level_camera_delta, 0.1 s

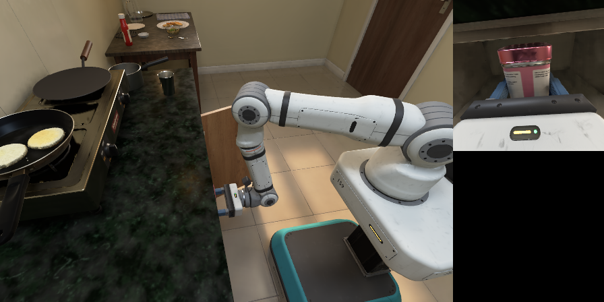R -69 678 439, -98 0 -18, -18 0 98, 73. Camera 910, 0 69 72, 100 -1 0

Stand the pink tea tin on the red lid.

R471499495500500500490
